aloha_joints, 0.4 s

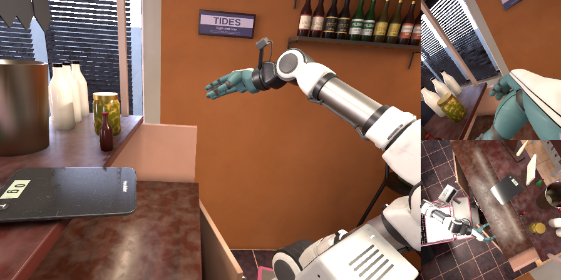R joints 45 -40 7 107 19 45 56, 582 -193 188, 85 21 -48, 25 -97 2, 80, tips 15 0 124, 21 94 126, 4 94 125, -12 95 122. Camera 429 518 291, 19 -93 -32, -97 -22 7
[0.791, -0.693, 0.127, 1.867, 0.338, 0.793, 0.985, 0.83, 0.015, 0.000, 0.124, 0.021, 0.094, 0.126, 0.004, 0.094, 0.125, -0.012, 0.095, 0.122]

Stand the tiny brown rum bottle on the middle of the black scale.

[0.926, -0.527, 0.406, 1.722, 0.237, 0.830, 1.093, 0.83, 0.015, -0.001, 0.124, 0.021, 0.094, 0.126, 0.004, 0.095, 0.125, -0.013, 0.095, 0.122]
